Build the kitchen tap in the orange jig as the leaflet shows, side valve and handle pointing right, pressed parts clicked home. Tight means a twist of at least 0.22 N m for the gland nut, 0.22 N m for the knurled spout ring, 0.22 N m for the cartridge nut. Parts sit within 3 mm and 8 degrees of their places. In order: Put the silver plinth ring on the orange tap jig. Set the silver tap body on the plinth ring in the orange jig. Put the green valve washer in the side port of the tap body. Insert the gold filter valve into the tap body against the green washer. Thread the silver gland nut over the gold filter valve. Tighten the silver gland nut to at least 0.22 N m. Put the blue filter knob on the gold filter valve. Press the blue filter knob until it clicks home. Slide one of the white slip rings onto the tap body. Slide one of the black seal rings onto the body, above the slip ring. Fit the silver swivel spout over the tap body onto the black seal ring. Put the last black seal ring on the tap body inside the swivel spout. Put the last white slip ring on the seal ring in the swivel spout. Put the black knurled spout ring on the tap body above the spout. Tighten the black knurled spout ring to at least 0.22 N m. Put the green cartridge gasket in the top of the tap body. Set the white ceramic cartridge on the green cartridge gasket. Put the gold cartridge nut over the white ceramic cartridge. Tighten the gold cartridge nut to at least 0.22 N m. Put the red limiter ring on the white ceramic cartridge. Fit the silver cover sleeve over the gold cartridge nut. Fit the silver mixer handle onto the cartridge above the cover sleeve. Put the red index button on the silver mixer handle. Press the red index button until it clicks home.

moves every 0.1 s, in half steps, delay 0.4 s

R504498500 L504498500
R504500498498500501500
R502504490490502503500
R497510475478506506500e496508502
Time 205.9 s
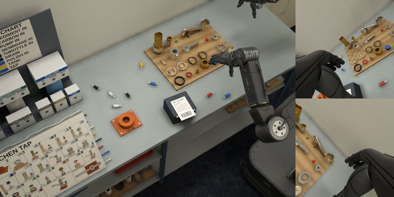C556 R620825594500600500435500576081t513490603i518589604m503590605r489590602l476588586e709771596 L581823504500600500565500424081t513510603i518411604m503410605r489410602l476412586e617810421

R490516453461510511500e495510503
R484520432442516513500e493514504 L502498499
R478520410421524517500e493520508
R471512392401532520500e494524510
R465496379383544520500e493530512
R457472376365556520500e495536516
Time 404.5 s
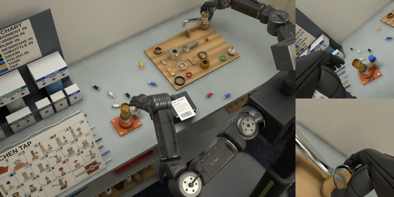C556 R579871632487599491446501584047t512509605i518568606m503569605r490563602l477563592e650816564 L497823450500600500565500424081t513510603i518411604m503410605r489410602l476412586e533809366

B501506500
B502515500
B504527500
B505537500
B507547500
B508554500
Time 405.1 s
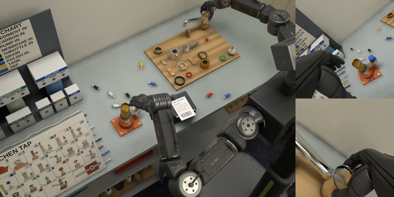C556 R579871632487599490446501584047t512509605i518568606m503569605r490563602l477563592e648816562 L497822450500600500565500424081t513510603i518411604m503410605r489410602l476412586e531809365

B509559500
B509562500
B509564500
B509564500
B508561500
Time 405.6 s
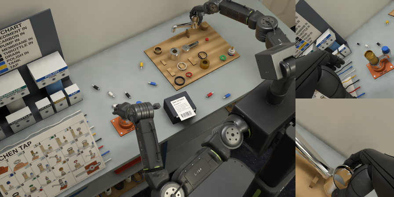C556 R559871619487599491446501584047t512509605i518568606m503569605r490563602l477563592e627816549 L476823437500600500565500424081t513510603i518411604m503410605r489410602l476412586e509809352

Rt504543485i498474493m501483496r501496500 B508555500
B507548500
B506540500
B504530500
B503519500
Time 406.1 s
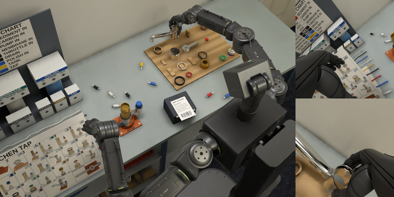C556 R530871601487599491446501584047t512509605i518568606m503569605r490563602l477563592e599816531 L448823419500600500565500424081t513510603i518411604m503410605r489410602l476412586e482809334

B501509501
hold
hold
hold
hold
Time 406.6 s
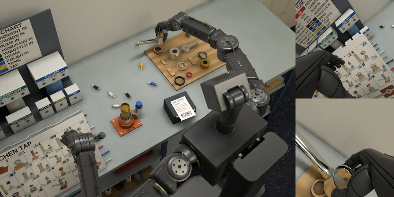C556 R516870592487599491446501584047t512509605i517568605m503569605r490563602l477563592e587816524 L434823410500600500565500424081t513510603i518411604m503410605r489410602l476412586e470809326

hold
hold
hold
hold
R500480496
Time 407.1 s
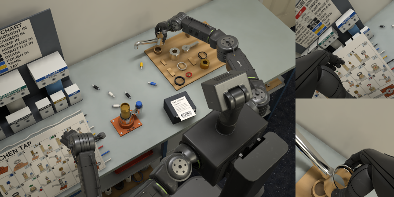C556 R516871592487599491446501584047t512509605i517568605m503569605r490563602l477563592e587816524 L434823410500600500565500424081t513510603i518411604m503410605r489410602l476412586e470809326

R495462488
R480440469
R465428446500498500500
R447424419
R437428400
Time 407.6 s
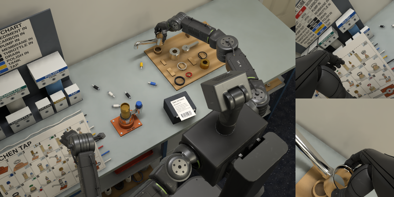C556 R516870592487599491446501584047t512509605i517568605m503569605r490563602l477563592e588815524 L434823410500600500565500424081t513510603i518411604m503410605r489410602l476412586e470809326

R431436386500498500500e496454500
R428444377500496500500e487452495
R429450371e479456493
R434456367
R437460364498496499500
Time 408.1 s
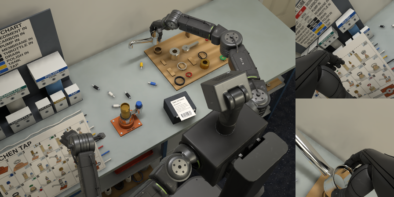C556 R507857580488599491445501584047t512509605i517568605m503569605r490563602l477563592e590806525 L434823410500600500565500424081t513510603i518411604m503410605r489410602l476412586e470809326

R441464361
R445466359
R445468357500496500500e451470481
R451472355e446470479
R455474355501496498500e443470475
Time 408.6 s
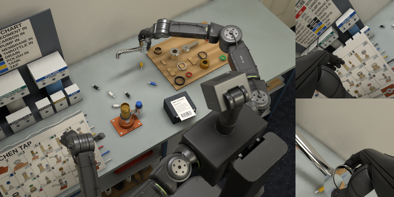C556 R493848555488599491443501582047t512509605i517568605m503569605r490563602l477563592e586799523 L434823410500600500565500424081t513510603i518411604m503410605r489410602l476412586e470809326

R461478354e440472472
R463480353500496500500e436472467
R466482352500496500500e433460459
R469486351e432448449
R476490350e430440439
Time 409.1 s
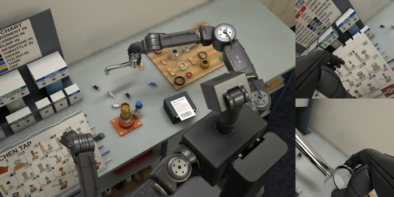C556 R483843527489599492442501581047t512509605i517568605m503569605r490563602l477563592e576793519 L434823410500600500565500424081t513510603i518411604m503410605r489410602l476412586e470809326

R482498351498496499500e430456439
R489508359e435460437
R493520375e440466438
R498530409500498500500
R501532442
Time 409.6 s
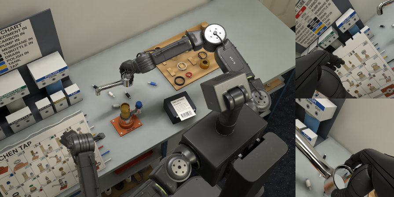C556 R476841498490599492440500580047t513509605i517568605m503569605r490563602l477563592e563784510 L434823410500600500565500424081t513510603i518411604m503410605r489410602l476412586e470809326

R503524472
hold
R504504497
hold
hold
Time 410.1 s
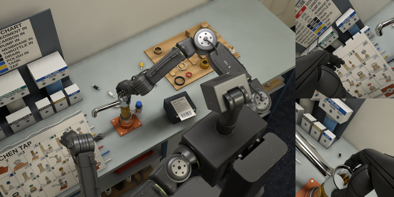C556 R474846478491599492439501579047t513509605i517568605m503569605r490563602l477563592e555780501 L434823409500600500565500424081t513510603i518411604m503410605r489410602l476412586e470809327

hold
hold
hold
hold
hold
hold
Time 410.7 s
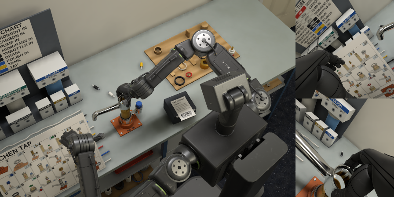C556 R474847477491599492439501579047t513509605i517568605m503569605r490563602l477563592e554781501 L434823410500600500565500424081t513510603i518411604m503410605r489410602l476412586e470809326

R504496500
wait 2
R504498500
R506504501499502502500
R506508501
R506510501
R504512500t502543485r500495499
R504512500
R504514500
R503512499
R503512499
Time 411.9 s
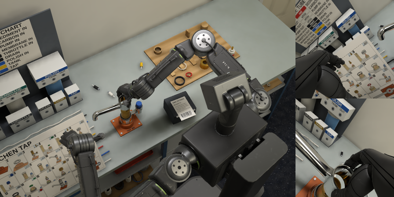C556 R475849477490599492440501580047t512509605i517568605m503569605r490563602l477563592e554782502 L434823410500600500565500424081t513510603i518411604m503410605r489410602l476412586e470809326

R503512499
R504514500
R504514500
R503514499
R503512499
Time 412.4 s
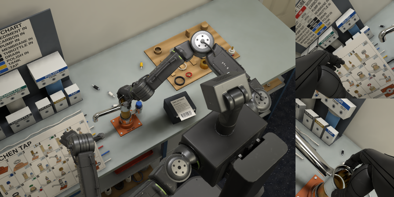C556 R475852477490599492440501580047t512509605i517568605m503569605r489563602l477563592e554784502 L434823410500600500565500424081t513510603i518411604m503410605r489410602l476412586e470809326

R503512499
R504512500
R504514500
R504514500
R504514500
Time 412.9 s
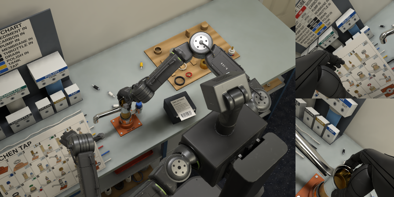C556 R474855477490599492440501580047t512509605i517568605m503569605r489563602l477563592e553786502 L434823410500600500565500424081t513510603i518411604m503410605r489410602l476412586e470809326

R504512500e492504494
R504512500
R504512500
R504512500
R504514500
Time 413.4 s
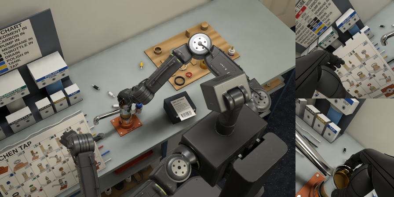C556 R475858477490599492440501580047t512509605i517568605m503569605r489563602l477563592e552787502 L434823410500600500565500424081t513510603i518411604m503410605r489410602l476412586e470809326

R504514500
R504514500
R503512499
R503512499
R504512500
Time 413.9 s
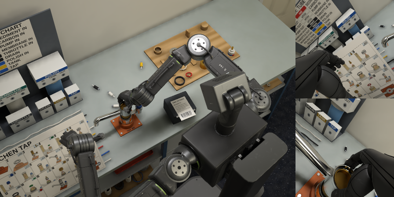C556 R475861477490599492440501580047t512509605i517568605m503569605r489563602l477563592e552788502 L434823410500600500565500424081t513510603i518411604m503410605r489410602l476412586e470809327

R504512500
R504514500
R504514500
R504514500
R504514500
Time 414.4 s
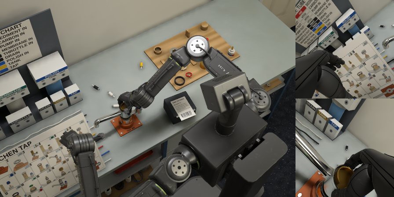C556 R475864477490599492440501580047t512509605i517568605m503569605r489563602l477563592e551790502 L434823410500600500565500424081t513510603i518411604m503410605r489410602l476412586e470809327

R503512499
R503512499
R504508500
R504504500
hold
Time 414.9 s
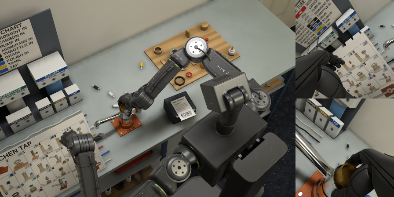C556 R475868477490599492440501580047t512509605i517568605m503569605r489563602l477563592e550793502 L434823410500600500565500424081t513510603i518411604m503410605r489410602l476412586e470809327

hold
hold
R504498500500500500500t500530493i500482497m501489498r501497500
Rt500507500i500496500m500497500r500499500
Rt500499500i500501500m500501500r500501500l500501500
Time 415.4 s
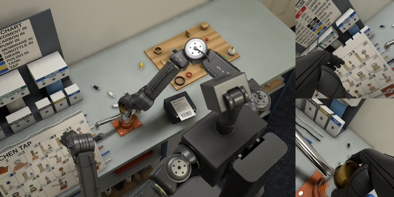C556 R475869477490599492440501580047t512509605i517568605m503569605r489563602l477563592e550794502 L434823410500600500565500424081t513510603i518411604m503410605r489410602l476412586e470809327

Rt500499500i499501500m500501500r500502500l500502500
Rt500499500i499502500m500502500r500502500l500503500
R503498499t500499500i500502500m500502500r500503500l500503500
Rt500494499i500506500m500507500r500509500l500509500
Rt500491499i500512500m500511500r500514500l500511499
Rt500493500i500509500m500508500l500509498
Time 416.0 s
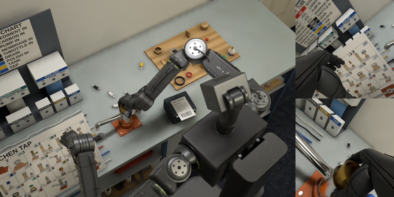C556 R475869477490599492440501580052t513506605i517571606m503571605r489564602l477564592e550794502 L434823410500600500565500424081t513510603i518411604m503410605r489410602l476412586e470809327

Rt500498500i501503499m500502499
Ri501497500m500498500
Rt500502500m500498500
R503492499
R503480499i500499500
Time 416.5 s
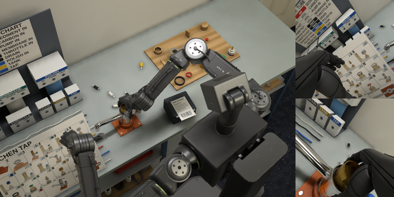C556 R475869477490599492440501580071t513498604i517582606m503581605r489578602l477577591e550794502 L434823410500600500565500424081t513510603i518411604m503410605r489410602l476412586e470809327

R502462501e505474498
R502444501e508464497
R503432499e511458497
R504436500
R504448500
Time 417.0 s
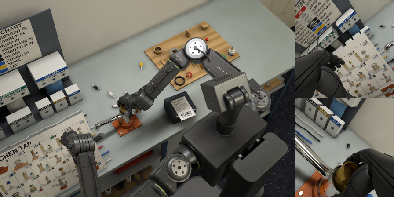C556 R475867477490599492440501580067t512500604i518578606m503579605r489579602l477578590e550792502 L434823410500600500565500424081t513510603i518411604m503410605r489410602l476412586e470809327

R504466502
hold
R503492499
hold
hold
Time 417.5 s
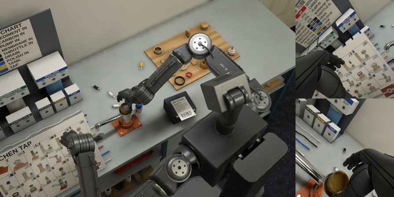C556 R475856477490599492440501580066t512500604i518578606m503579605r489579602l477578590e553786502 L434823410500600500565500424081t513510603i518411604m503410605r489410602l476412586e470809327

hold
Ri500501500
Rt500497500i501504500m500502500r500491499l501497501
Rt500493500i501508499m501506500r501471491l502482502
Rt500491499i502509499m502509500r502459471l505460490
Rt500493499m502508500r502466460l505459467
Rm501505500r502485465l503476462
Rr501497482
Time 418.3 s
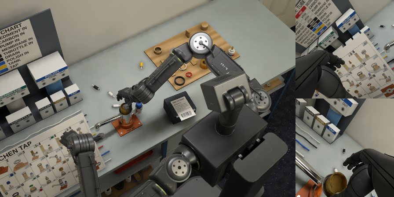C556 R475855477490599492440501580070t512498604i518581606m503580605r489573602l477576591e553785502 L434823410500600500565500424081t513510603i518411604m503410605r489410602l476412586e470809327

hold
Rt500501500i500497501m500499500r500500498l501501495
R504490505t500506501i500491501m500494500
R509478514502498501500t500512501i500486501m500488500
R522470536502494501500t500508501m500489500l500500499
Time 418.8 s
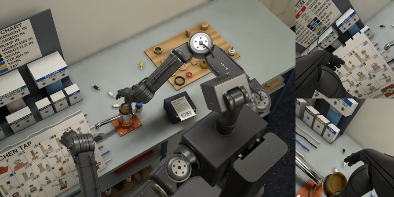C556 R475855477490599492440501580081t512489603i520589604m505589605r492534557l482532554e553785502 L434823410500600500565500424081t513510603i518411604m503410605r489410602l476412586e470809327

R539472565503490499500t500506501i500497500m500496500
R560482596501484498500t500503500m500499500e588486561
R578492624502480496500t501514500i500495500m500495499r500500499l500500499e612492571
R593502638502474496500t500501500i500499500m500497500l500501500e631500574
R604512644502472496500t500506500i500497500m500496500e642510569
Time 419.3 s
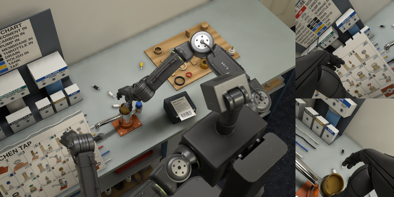C556 R476853480490599492438500579064t512500605i520575606m505578605r492534556l482533550e557783505 L434823409500600500565500424081t513510603i518411604m503410605r489410602l476412586e470809327

R608518644504470497500t500496499i500502499m500500501l500500501e647518560
R614524642504468497500i500501500r500500501e649522548
R615528638504468497500m500501500e642526535
R619530636504468497500e640536525
R623532633505466498500e638552517
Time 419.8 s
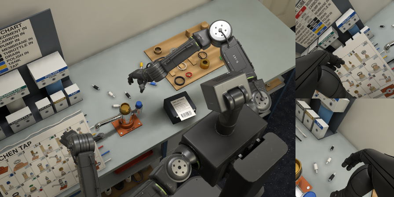C556 R492852505493599492427501568054t513507605i520573606m505574605r492534555l482533550e582783519 L434823410500600500565500424081t513510603i518411604m503410605r489410602l476412586e470809326

R626536630505466498500
R628538627505466498500
R632540624505466498500
R634540621505466498500
R635544617507466499500
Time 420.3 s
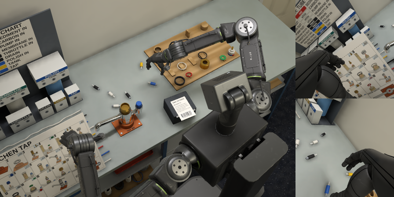C556 R514858531497600493414500550058t513504604i520574606m505575605r492534556l482533550e610791524 L434823410500600500565500424081t513510603i518411604m503410605r489410602l476412586e470809326

R637546614507466499500
R639550610507468499500e547552488
R640554604505468498500e530544491
R639558597505470498500e514542494
R626560583504474500500e501542498
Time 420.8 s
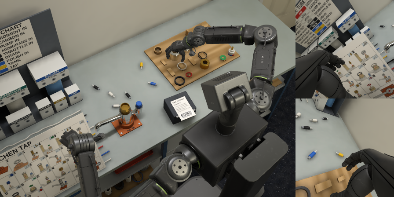C556 R539866556499600496405500530058t513504604i520574606m505575605r492534556l482533550e629802522 L434823410500600500565500424081t513510603i518411604m503410605r489410602l476412586e470809326

R609560568504478500500
R579556548504484500500
R551552528504488500500
R528538512
hold
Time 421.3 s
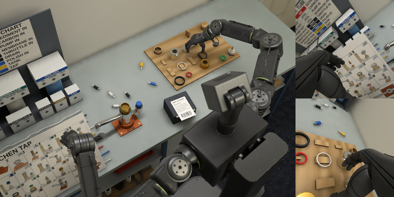C556 R566877575500600498401500510058t513504604i520574606m505575605r492534556l482533550e632811521 L434823410500600500565500424081t513510603i518411604m503410605r489410602l476412586e470810327

hold
hold
hold
hold
hold
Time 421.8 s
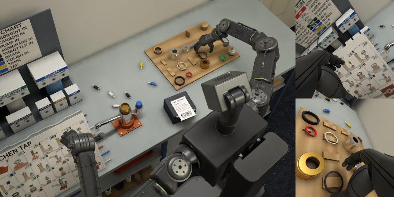C556 R574886580500600500400500504058t513504604i520574606m505575605r492534556l482533550e630815521 L434823410500600500565500424081t513510603i518411604m503410605r489410602l476412586e470809327

hold
R498498499
hold
hold
R499498497
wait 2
R499512497
R498524499
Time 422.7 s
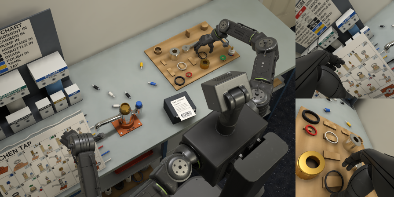C556 R574886580500600500400500504058t513504604i520574606m505575605r492534556l482533550e630815521 L434823410500600500565500424081t513510603i518411604m503410605r489410602l476412586e470809327

R498534499
R498534499t500505501i500499500m500497500
R501526498t500507501i500497500m500495500
R501516498m500495500
Rt500504500i500497500m500495500
Rt500503500i500496500m500495500
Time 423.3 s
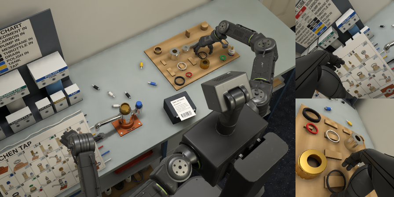C556 R573889580500600500400500504058t513504604i520574606m505575605r492534556l482533550e628818522 L434823410500600500565500424081t513510603i518411604m503410605r489410602l476412586e470809327

Rt500503500m500495500
Rt500498500i500496500m500500499
Ri500495500
Rm500501500
Rt500505499i500500499m500497500r500500499l500500499
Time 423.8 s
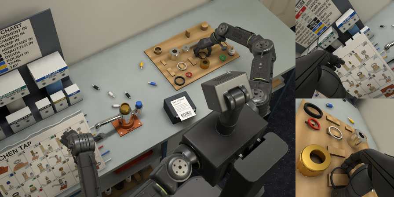C556 R573892580500600500400500504045t513510605i520569606m505568606r492534556l482533550e628819522 L434823410500600500565500424081t513510603i518411604m503410605r489410602l476412586e470809326

Rt500511499i500499500m500495500r500500498l500500498
Rm500495499r500500497l501500498
Ri499495499m500495499l501500498
Ri499494499m500494499r500500498l501500498
Rt501508499r500500498
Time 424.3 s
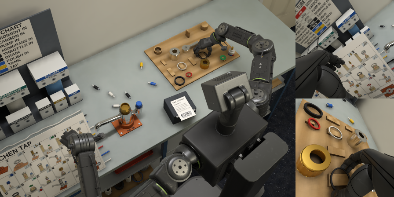C556 R573892580500600500400500504044t513510604i520568605m505567605r492534555l482533550e628819522 L434823410500600500565500424081t513510603i518411604m503410605r489410602l476412586e470809327

R501496498i499496500r500500498l500500498
R497482496
R494466490500502500500r500500498l500500498
R476448472500506500500
R458436451500508500500e536450492
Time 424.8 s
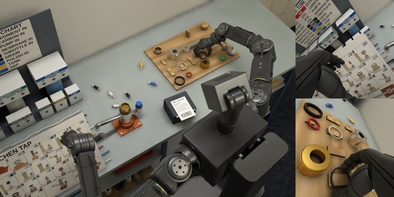C556 R573892580500600500400500504044t513510604i520567605m505566605r492533552l483533547e628819522 L434823410500600500565500424081t513510603i518411604m503410605r489410602l476412586e470809327

R431428424500512500500t500509499r500501499l500501499
R411426402500516500500
R394428387499518502500
R385432378499520502500r499501499l500501499
R383436374499520502500e481452506
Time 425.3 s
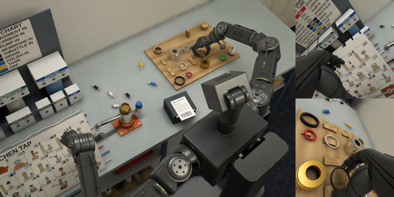C556 R568883575500600500400500508044t513511604i520567605m505566605r492533549l482533545e633812521 L434822410500600500565500424081t513510603i518411604m503410605r489410602l476412586e470809326

R380440371499522502500e462450512
R380444371499522502500e442448517
R381448369499524502500t499509499r500501499e425452520
R381450369498524504500e409458520
R379454368498524504500e393464519
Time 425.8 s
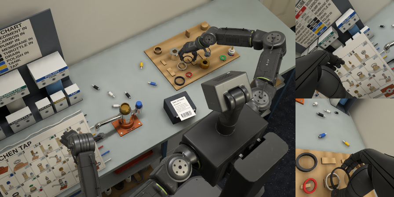C556 R546870552501600501402501521043t513511604i520567605m505566605r491535548l482535543e633803520 L434823410500600500565500424081t513510603i518411604m503410605r489410602l476412586e470809327

R378454370498524504500e375466515
R378458370499524502500e361464507
R378460370499524502500e349466496
R379462368499524502500e336472483
R377464367501524503500e332472467
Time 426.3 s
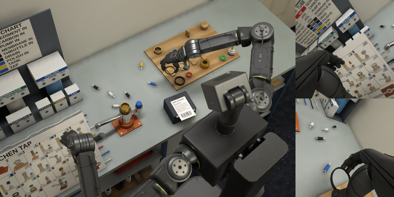C556 R522861527501600500407501536043t512511604i520567605m505566605r491536547l482535543e615794524 L434823410500600500565500424081t513510603i518411604m503410605r489410602l476412586e470809326

R377468367501522503500e329478452
R379476368501520503500e333482436
R383482370499518502500
R394494382499516502500
R412506400499514502500
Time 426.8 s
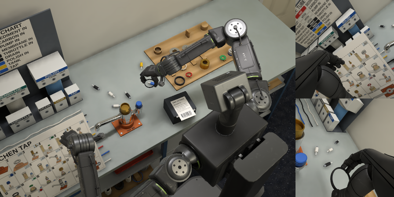C556 R498854501501600500414500550043t512511604i520567605m505566605r491536547l482535543e584788521 L434823410500600500565500424081t513510603i518411604m503410605r489410602l476412586e470809326

R438518428t501508500i500496500
R464526457499506502500
R484524478
hold
hold
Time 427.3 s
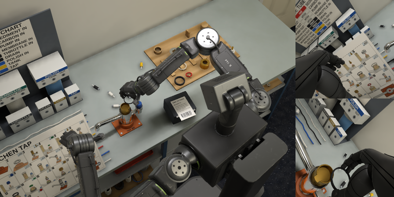C556 R478853481501600500419501559043t512511604i520567605m505566605r491536547l482535543e561788509 L434823409500600500565500424081t513510603i518411604m503410605r489410602l476412586e470809327

hold
hold
hold
hold
R505498503
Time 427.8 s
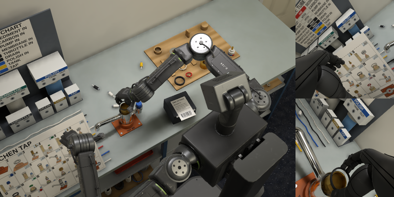C556 R475856477500600500420500560044t513510605i520567606m505566605r491536547l482535543e554791505 L434823410500600500565500424081t513510603i518411604m503410605r489410602l476412586e470809327

hold
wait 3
R501502503493500492500
R500506504487500482500e492504494
R497510505484500478500
R498510504485500481500
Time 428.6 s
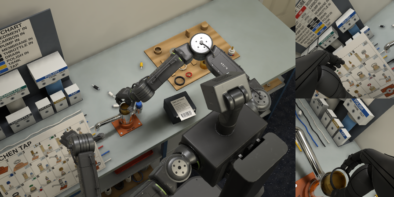C556 R475856477500600500420500560044t513510605i520567606m505566605r491536547l482535543e554791505 L434823410500600500565500424081t513510603i518411604m503410605r489410602l476412586e470809327

R502508501
R505504498
R508504497504500505500
R508504497511500513500
R506506497515500519500
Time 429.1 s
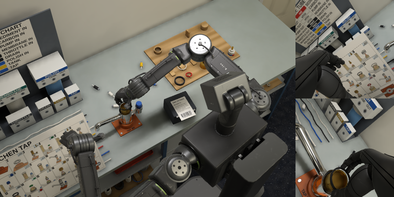C556 R475858478511599491421514560044t513510605i520567606m505566605r491536547l482535543e553792504 L434823410500600500565500424081t513510603i518411604m503410605r489410602l476412586e470809327

R506508497516500522500
R505512498509500518500
R504516500503500513500
R504518502494500511500
R504520502487500511500
